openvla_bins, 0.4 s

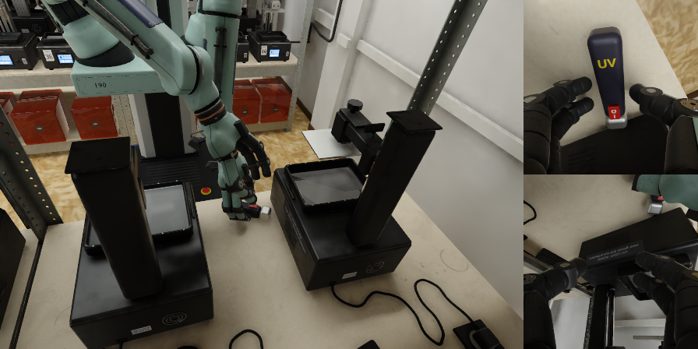R -15 20 687, 44 75 49, 23 -63 75, 64, tips 0 -44 176, 15 42 178, -15 42 178. L -46 96 900, 24 80 55, 32 -60 73, 48, tips 0 36 176, 15 -34 178, -15 -35 178. Camera 694, 8 -75 -66

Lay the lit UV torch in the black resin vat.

128 128 128 128 128 128 108 128 128 128 128 128 128 128 128 128 128 128 128 128 128 128 67 128 124 128 128 132 128 128 132 128
